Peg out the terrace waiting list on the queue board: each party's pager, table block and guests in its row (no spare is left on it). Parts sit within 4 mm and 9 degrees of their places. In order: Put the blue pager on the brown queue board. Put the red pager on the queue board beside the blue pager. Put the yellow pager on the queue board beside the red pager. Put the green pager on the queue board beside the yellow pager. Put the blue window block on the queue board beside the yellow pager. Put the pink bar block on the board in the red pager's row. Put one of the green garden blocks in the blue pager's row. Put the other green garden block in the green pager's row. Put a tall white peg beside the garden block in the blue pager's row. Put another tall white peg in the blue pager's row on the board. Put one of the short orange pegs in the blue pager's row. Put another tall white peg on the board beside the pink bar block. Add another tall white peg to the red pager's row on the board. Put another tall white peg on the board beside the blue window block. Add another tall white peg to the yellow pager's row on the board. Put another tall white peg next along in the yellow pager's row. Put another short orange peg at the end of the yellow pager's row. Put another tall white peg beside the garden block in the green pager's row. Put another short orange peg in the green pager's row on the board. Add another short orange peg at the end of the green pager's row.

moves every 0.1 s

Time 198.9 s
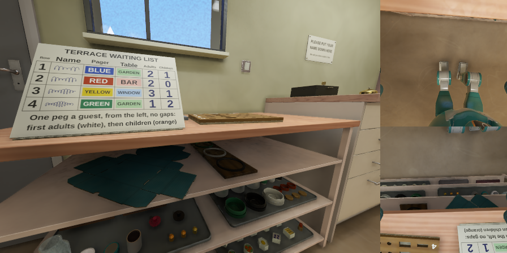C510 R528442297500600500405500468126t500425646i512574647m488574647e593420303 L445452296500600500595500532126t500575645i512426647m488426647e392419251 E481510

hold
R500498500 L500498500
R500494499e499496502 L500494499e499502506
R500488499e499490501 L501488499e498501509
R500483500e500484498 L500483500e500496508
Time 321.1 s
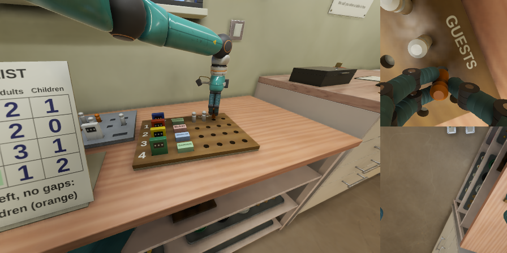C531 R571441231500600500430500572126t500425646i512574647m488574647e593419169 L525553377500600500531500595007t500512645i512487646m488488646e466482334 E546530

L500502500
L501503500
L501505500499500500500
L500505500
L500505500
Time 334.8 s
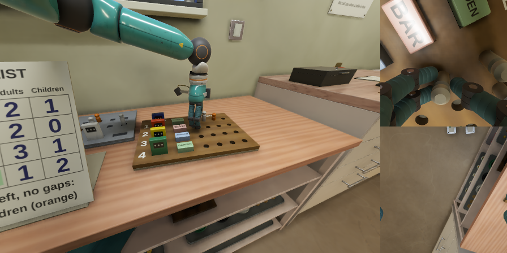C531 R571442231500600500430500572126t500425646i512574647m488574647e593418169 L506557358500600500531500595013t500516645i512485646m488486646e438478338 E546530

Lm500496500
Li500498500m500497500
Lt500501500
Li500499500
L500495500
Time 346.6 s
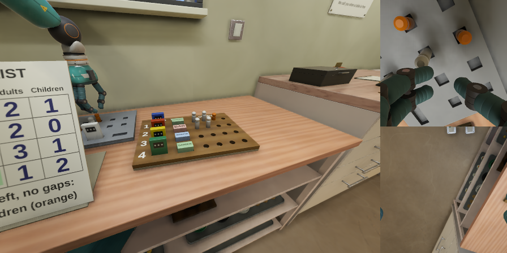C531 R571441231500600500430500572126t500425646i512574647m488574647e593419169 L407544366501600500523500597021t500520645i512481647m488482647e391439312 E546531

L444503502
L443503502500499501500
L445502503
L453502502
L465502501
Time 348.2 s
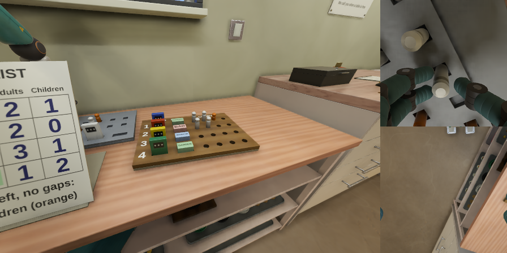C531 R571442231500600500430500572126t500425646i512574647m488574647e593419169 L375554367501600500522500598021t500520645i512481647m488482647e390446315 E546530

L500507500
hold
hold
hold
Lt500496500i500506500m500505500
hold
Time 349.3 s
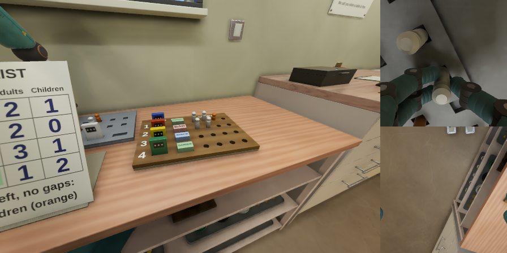C531 R571441231500600500430500572126t500425646i512574647m488574647e593419169 L375556367500600500522500598009t500514646i512488647m488488647e390447315 E546530

Lt500491496i500508497m500508497
L500495500t500490496i500507497m500508497
L500485500t500490496i500508497m500508497
L508475499t500489496m500509497
L521467497i500508497
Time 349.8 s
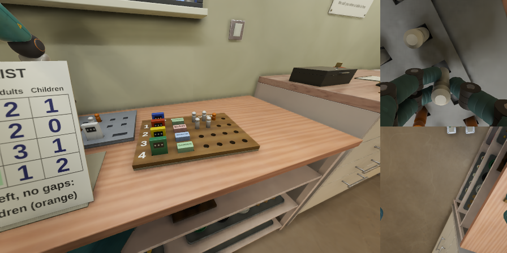C531 R571441231500600500430500572126t500425646i512574647m488574647e593419169 L376550367500600500522500598007t500513645i512490646m488489646e390443313 E546530

L534467495
L544474493
L550483492500501500500
L553488492
L554492492499501499500
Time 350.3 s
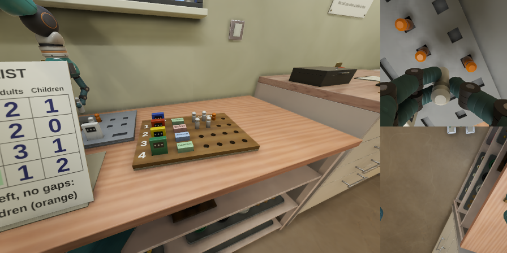C531 R571442231500600500430500572126t500425646i512574647m488574647e593419170 L397538363499600500523500597007t500513645i512490646m488489646e390432307 E546530

L554495492e500502502
L554497491500501499500
L554498491
L554500491499501500500t500491496m500508497
L554500491
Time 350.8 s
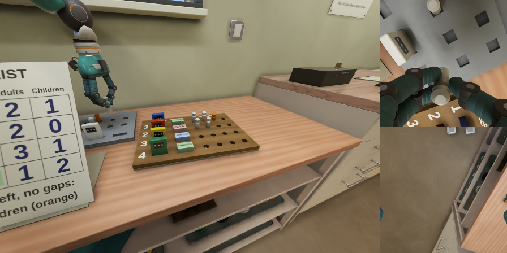C531 R571442231500600500430500572126t500425646i512574647m488574647e593419169 L429536358500600500525500597007t500513645i512490646m488489646e391436311 E546530

L554500491500501499500
L554500492500501499500
L554500491500501499500t500490496
L554500491500501499500
L554500491500502500500
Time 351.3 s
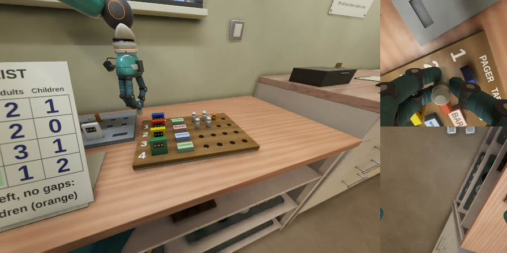C531 R571442231500600500430500572126t500425646i512574647m488574647e593419169 L458536353500600500527500596007t500513645i512490646m488489646e397450322 E546530

L554501491
L554502491499501500500e534530524
L554504491e538528522
L553506491500501499500
L552510491
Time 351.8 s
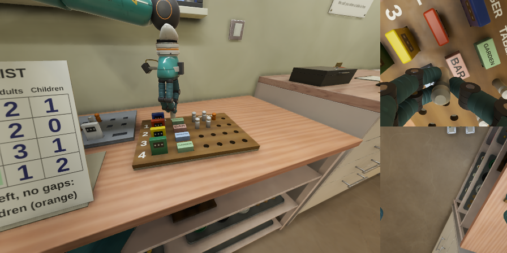C531 R571441231500600500430500572126t500425646i512574647m488574647e594419170 L488538348500600500530500596007t500513645i512490646m488489646e416467334 E546531

L550515491500501500500
L546523492
L535526494501501500500
L518524496
L507517499
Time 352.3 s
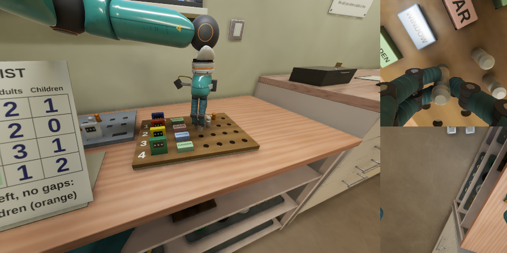C531 R571441231500600500430500572126t500425646i512574647m488574647e593419170 L508549345500600500531500595007t500513645i512490646m488489646e435480337 E546531

hold
L500502500
hold
hold
L499501499
L500503499
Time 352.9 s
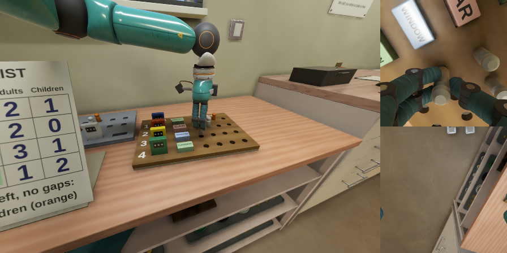C531 R571441231500600500430500572126t500425646i512574647m488574647e593419170 L509551345500600500531500595007t500513645i512490646m488489646e436481337 E546530

L500504499
L500505499
L500505499
L500505500
L501505500
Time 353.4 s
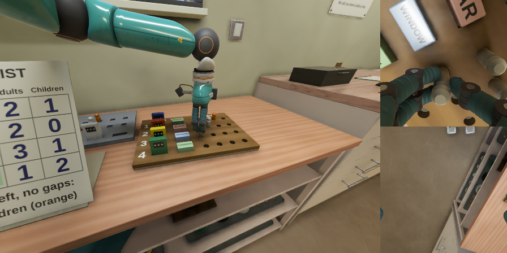C531 R571441231500600500430500572126t500425646i512574647m488574647e594419170 L509554345500600500531500595007t500513645i512490646m488489646e436482337 E546530

L500506500
L500506500
L500505500
L500504500
hold
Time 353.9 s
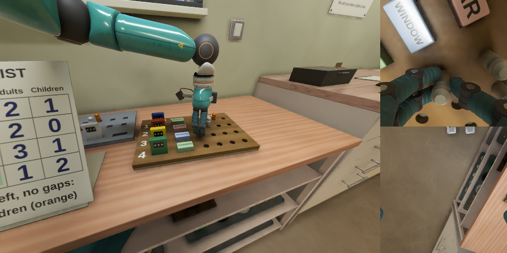C531 R571441231500600500430500572126t500425646i512574647m488574647e594419170 L509556345500600500531500595007t500513645i512490646m488489646e437484337 E546530

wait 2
Lt500495498i500504499m500504498
Lt500499500i500501500m500501500
Lt500502500i500499500m500499500
Lt500503500i500497500m500497500
Lt500504500i500496500m500496500
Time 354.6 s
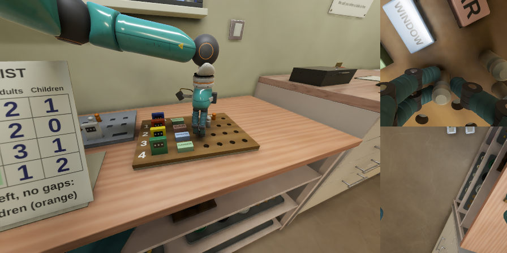C531 R571441231500600500430500572126t500425646i512574647m488574647e594419170 L509556345500600500531500595011t500516646i512488647m488487647e437484337 E546530

Lt500505500i500493500m500494500
Lt500503500
hold
Lm500499500
hold
L500495500
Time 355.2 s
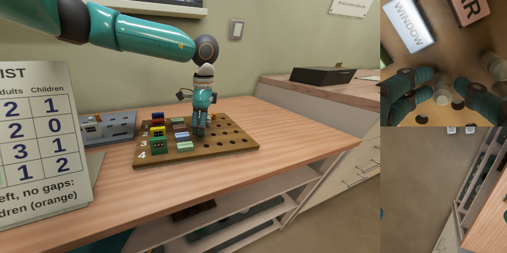C531 R571441231500600500430500572126t500425646i512574647m488574647e594419170 L509556345500600500531500595021t500520646i512482647m488481647e437484337 E546530

L500486500
L494476501
L485469502
L471472504
L458484505500499500500
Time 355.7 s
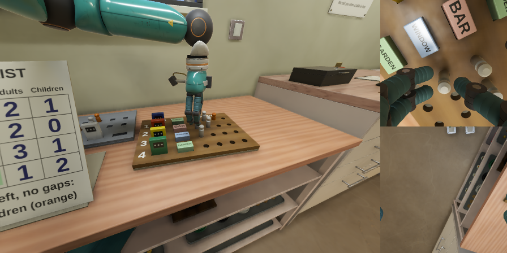C531 R571441231500600500430500572126t500425646i512574647m488574647e593419169 L502544346500600501531499595021t500520646i512481647m488481647e429476337 E546530

L450495506
L447499507
L447500507499499500500
L447500507
L447500507500499500500
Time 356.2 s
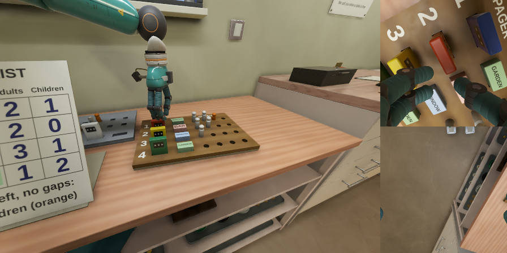C531 R571441231500600500430500572126t500425646i512574647m488574647e594419169 L474543349500600500529500596021t500520646i512481647m488481647e406462329 E546530

L447500507500499500500
L447500507500499500500
L447500507500499500500
L447500507500499501500
L447500507500498501500
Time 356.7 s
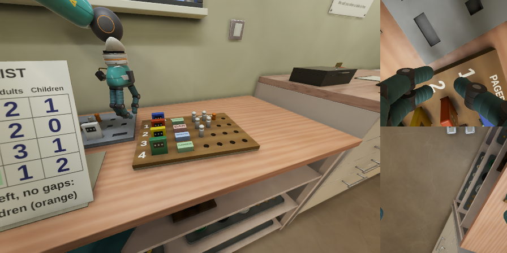C531 R571441231500600500430500572126t500425646i512574647m488574647e594419170 L445543352500600500527500596021t500520646i512481647m488481647e394444317 E546530

L447500507
L447500507500499500500
L447500507500499500500e494486486
L447500507
L447500507500499501500
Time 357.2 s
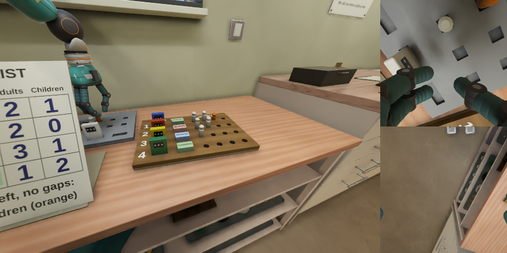C531 R571441231500600500430500572126t500425646i512574647m488574647e593419169 L417543356501600500525500597021t500520646i512481647m488481647e391434309 E546530

L446501506500499501500
L447500506
L447500506500499501500
L448500507
L448500506
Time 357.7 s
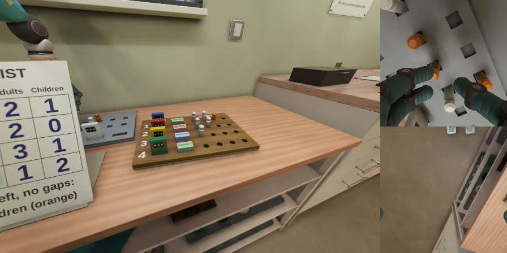C531 R571441231500600500430500572126t500425646i512574647m488574647e593419169 L388543360500600500523500597021t500520646i512481647m488481647e389433307 E546530

L448500506
L449501506500499500500
L457504505
L471507504500500501500
L484507502
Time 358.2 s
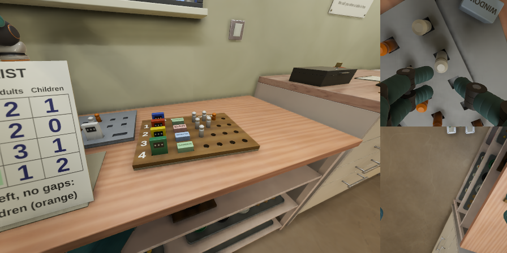C531 R571441231500600500430500572126t500425646i512574647m488574647e594419169 L364544363501600500521500598021t500520646i512481647m488481647e389440310 E546530

L494504500
L499501500
L500500500
hold
L500504500
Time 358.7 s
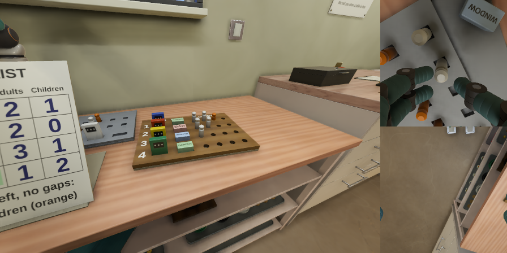C531 R571441231500600500430500572126t500425646i512574647m488574647e593419170 L362545363500600500522500598021t500520646i512481647m488481647e389441311 E546530

L500511500
L500518500
L500522500
L500520500
L500514500
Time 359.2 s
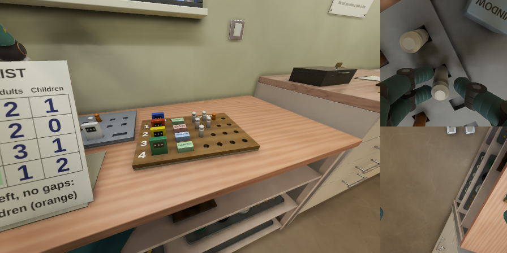C531 R571441231500600500430500572126t500425646i512574647m488574647e594419169 L362555363500600500521500598021t500520646i512481647m488481647e390447315 E546530

L500507500
hold
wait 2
Lt500495500i500505500m500505500
hold
Lt500495500i500505500m500505500
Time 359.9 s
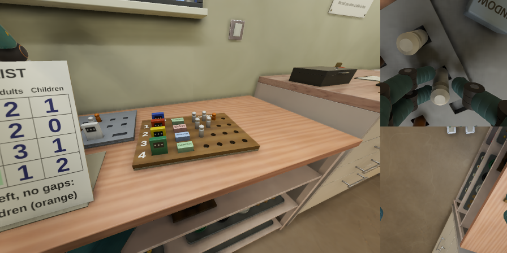C531 R571441231500600500430500572126t500425646i512574647m488574647e593419169 L362556363500600500522500598015t500516646i512484647m488484647e390448315 E546530

hold
Lt500495499i500504499m500504499
Lt500492497i500506498m500506498
L500494500t500495497i500503498m500504498
L500484500t500495498i500503499m500505498
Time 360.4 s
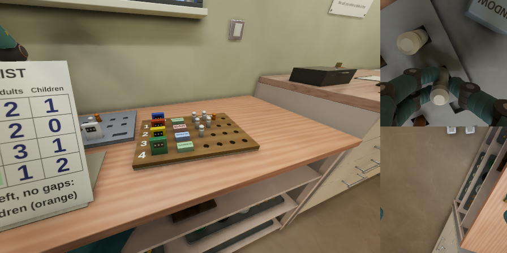C531 R571441231500600500430500572126t500425646i512574647m488574647e593419170 L362555363500600500522500598008t500513645i512488646m488487647e390448315 E546530

L505472499t500494497i500504498m500506497
L514460499m500507498
L526460498
L540470496500501499500i500504499e497474480
L550483495
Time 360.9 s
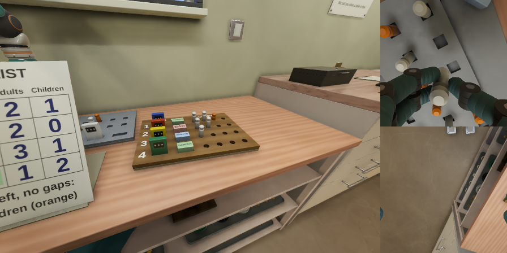C531 R571441231500600500430500572126t500425646i512574647m488574647e593419170 L373538362500600500522500597008t500513645i512488646m488487647e388433306 E546530

L555493496
L556499495
L556501495500501499500
L556501494
L556500494
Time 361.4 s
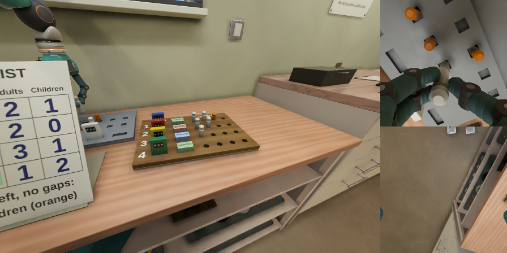C531 R571441231500600500430500572126t500425646i512574647m488574647e593419170 L400536359500600500524500597008t500513645i512489646m488487647e390429305 E546530

L556500495499501500500
L556500495
L556500495500501499500
L556500494
L557500494500501499500
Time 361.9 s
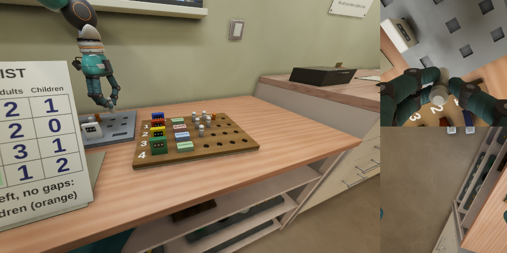C531 R571441231500600500430500572126t500425646i512574647m488574647e593419170 L434536356500600500526500597008t500513645i512489646m488487647e393435311 E546530

L556500495
L556500495
L556500494499501499500
L556500494
L556500494500501500500e529538526
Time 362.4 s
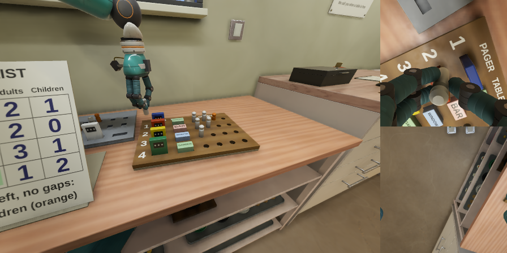C531 R571441231500600500430500572126t500425646i512574647m488574647e593419169 L464536353500600500528500596008t500513645i512489646m488487647e399455324 E546530

L556500494e536536525
L556500495500501500500e540534522
L556502494t500494498m500507497
L556499494500501500500
L555502493500502500500
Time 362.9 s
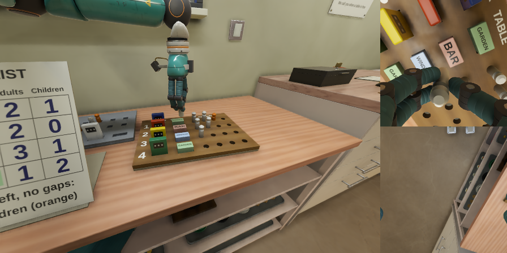C531 R571442231500600500430500572126t500425646i512574647m488574647e593418169 L494536350500600499529501596008t500513645i512489646m488487646e422473336 E546530

L555504494
L550512495
L541526496
L528533497t500492497i500504498m500508497
L514530498i500505498
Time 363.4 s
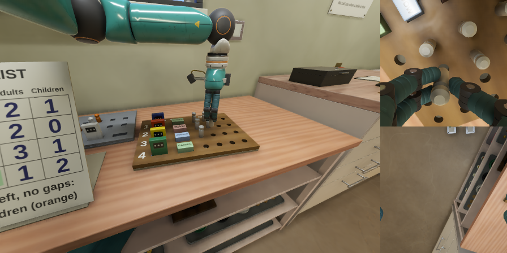C531 R571442231500600500430500572126t500425646i512574647m488574647e593418169 L518546348500600499530501595007t500513645i512489646m488487646e445484337 E546530

L504520499501501500500t500491496i500506498m500509496
L500510500
hold
hold
hold
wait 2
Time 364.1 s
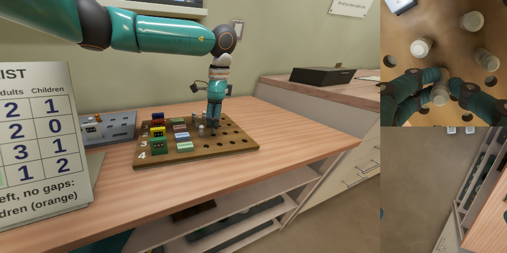C531 R571442231500600500430500572126t500425646i512574647m488574647e593418169 L520551348500600500531500595007t500512645i512489646m488488646e447487336 E546530

L500502499
L500504499
L500505499
L500505500
L500505500
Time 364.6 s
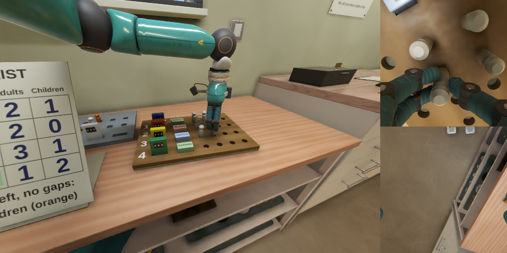C531 R571442231500600500430500572126t500425646i512574647m488574647e593418169 L520554347500600500531500595007t500512645i512489646m488488646e447487336 E546530

L500505500
L500505500
L500506500
L500506499
L500505499
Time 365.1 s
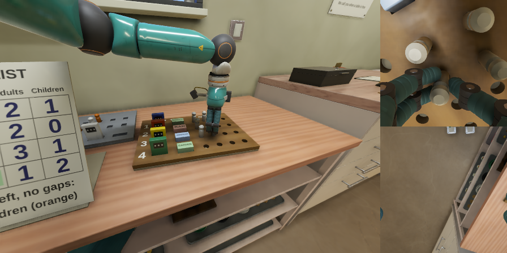C531 R571442231500600500430500572126t500425646i512574647m488574647e593418169 L520556347500600500531500595007t500512645i512490646m488488646e447489336 E546530

L500503500
hold
hold
Lt500493498i500504499m500507498
Lt500498499i500501499m500502499
Lt500501500i500499500m500499500
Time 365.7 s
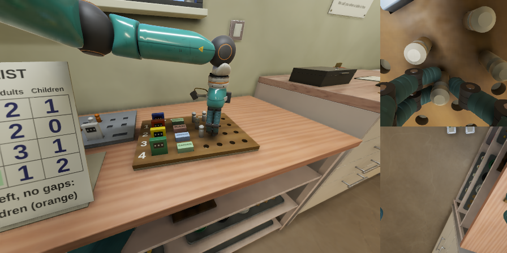C531 R571442231500600500430500572126t500425646i512574647m488574647e593418169 L520557347500600500531500595007t500513645i512489646m488487646e447489336 E546530

Lt500502500i500498500m500498500
Lt500503500i500497500m500497500
Lt500504500i500496500m500496500
hold
Li500496500
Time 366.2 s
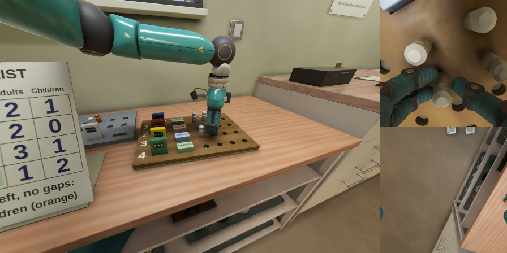C531 R571442231500600500430500572126t500425646i512574647m488574647e593418169 L520557347500600500531500595016t500518645i512485646m488483646e447489336 E546530

L500498500t500501500
L500490500t500501500i500497500m500499500
L500478500
L496465501t500501500
L489458502
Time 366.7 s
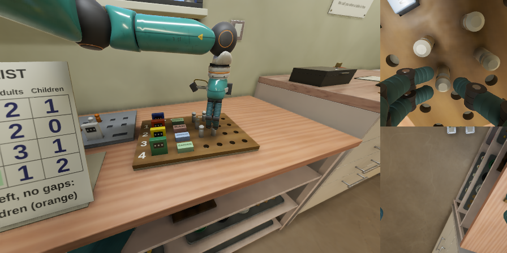C531 R571442231500600500430500572126t500425646i512574647m488574647e593418169 L519548347500600500531500595020t500519645i512482646m488482646e446485337 E546530

L472470503500499500500
L455487505
L445499506499499500500
L444502507499498500500
L444503507
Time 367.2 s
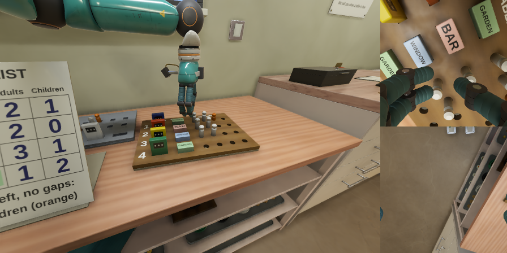C531 R571442231500600500430500572126t500425646i512574647m488574647e593418169 L499540349500600500530500595020t500519645i512482646m488482646e423476336 E546530

L445503506500499500500
L445503506500499500500
L445504507500498500500
L444504507500498500500
L444503507500498500500
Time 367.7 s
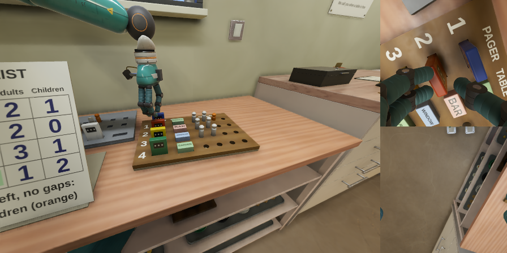C531 R571442231500600500430500572126t500425646i512574647m488574647e593418169 L466542353500600500526500596020t500519645i512482646m488482646e401460326 E546530

L444503506
L444503506500499500500
L444503507500498501500
L445503507
L445504506500499500500
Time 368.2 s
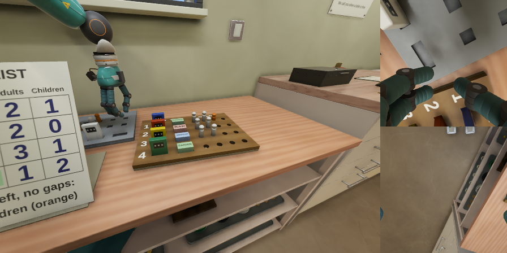C531 R571442231500600500430500572126t500425646i512574647m488574647e593418169 L436544357500600500524500597021t500519645i512482646m488482646e393441315 E546530

L444504506500499500500
L445503506
L448503505500499501500e496493492
L459503504
L472502503
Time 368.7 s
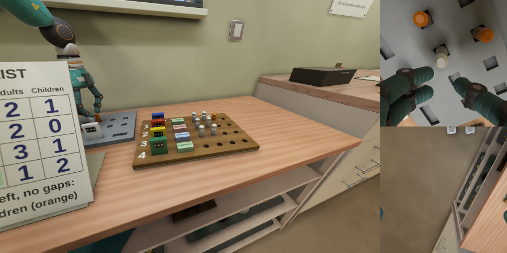C531 R571442231500600500430500572126t500425646i512574647m488574647e593418169 L410545359500600500522500598021t500519645i512482646m488482646e392434310 E546530

L485501502
hold
hold
hold
hold
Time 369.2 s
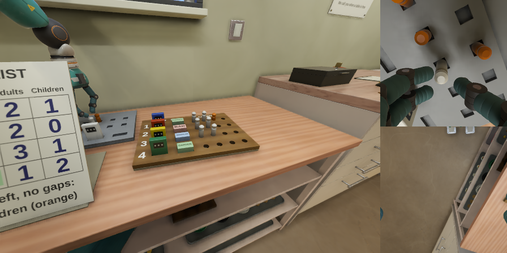C531 R571442231500600500430500572126t500425646i512574647m488574647e593418169 L404546360500600500522500598021t500519645i512482646m488482646e392434310 E546530

hold
L501500500
hold
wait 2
L501507499
L501515499
